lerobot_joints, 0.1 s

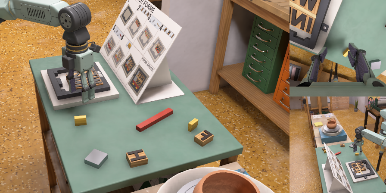R joints -74 110 65 130 59 96 -84, 546 12 90, 1 0 -100, 37 -93 0, 62. Torso joints 569. Base. Camera 253 -916 713, 41 73 -55, 88 -47 4
{"j1.pos": -73.7, "j2.pos": 109.7, "j3.pos": 64.6, "j4.pos": 129.6, "j5.pos": 59.1, "j6.pos": 95.6, "j7.pos": -83.6, "grip.pos": 52, "t1.pos": 568.8, "forward.pos": 0.0, "left.pos": 0.0, "turn_left.pos": 0.0}

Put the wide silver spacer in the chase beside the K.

{"j1.pos": -64.4, "j2.pos": 109.3, "j3.pos": 63.7, "j4.pos": 130.7, "j5.pos": 58.3, "j6.pos": 95.5, "j7.pos": -74.3, "grip.pos": 52, "t1.pos": 568.8, "forward.pos": -0.2, "left.pos": 0.0, "turn_left.pos": 0.0}
